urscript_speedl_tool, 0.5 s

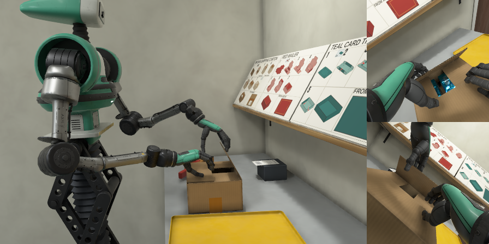R 62 356 1142, 60 78 17, 75 -62 22, 27, tips 14 29 122, 21 72 125, 4 71 125, -12 72 122, -27 74 109. L 115 300 1257, 0 98 -20, -100 2 7, 82, tips 15 0 125, 21 -97 125, 4 -97 125, -13 -96 121, -28 -96 107. Base. Camera 503, -1 14 99, 100 6 0

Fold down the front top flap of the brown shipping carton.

speedl(in_tool([0.000, 0.000, 0.000, 0.00, 0.00, 0.00]), a=5) # right
rq_move(101) # right
set_thumb([0.006, -0.011, 0.000]) # right
set_index([0.000, 0.000, 0.000]) # right
set_middle([0.000, 0.000, 0.000]) # right
set_ring([0.000, 0.000, 0.000]) # right
set_little([0.000, 0.000, 0.000]) # right
speedl(in_tool([-0.018, 0.049, 0.104, 0.00, 0.00, 0.00]), a=5) # left
rq_move(48) # left
set_thumb([0.000, 0.000, 0.000]) # left
set_index([0.000, 0.001, 0.001]) # left
set_middle([0.000, 0.004, -0.003]) # left
set_ring([0.000, 0.003, 0.000]) # left
set_little([0.000, 0.000, 0.000]) # left
set_base([0.000, 0.000, 0.000])
